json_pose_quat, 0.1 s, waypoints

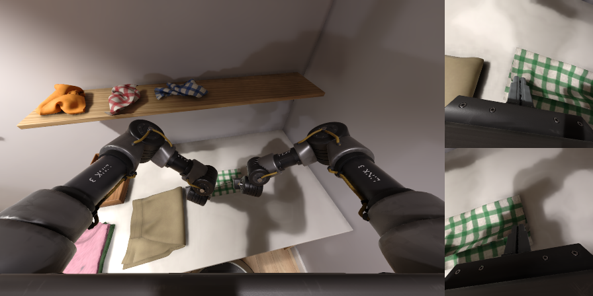R 526 -101 833, 59 6 -81, 9 -100 -1, 2. L 491 121 833, 56 16 -81, 27 -96 0, 1. Base. Head 0 48. Camera 129 1 1528, 67 0 -74, 0 -100 0
{"right": {"position": [0.526, -0.101, 0.833], "rotation": [0.016, -0.950, -0.041, -0.309], "gripper": 0.002}, "left": {"position": [0.491, 0.121, 0.833], "rotation": [0.041, -0.943, -0.128, -0.305], "gripper": 0.001}, "base": [0.000, 0.000, 0.000], "head": [-0.001, 0.837]}

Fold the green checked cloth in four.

{"right": {"position": [0.515, -0.102, 0.823], "rotation": [0.020, -0.949, -0.040, -0.313], "gripper": 0.003}, "left": {"position": [0.480, 0.120, 0.822], "rotation": [0.043, -0.942, -0.127, -0.306], "gripper": 0.002}, "base": [0.000, 0.000, -0.001], "head": [-0.003, 0.838]}
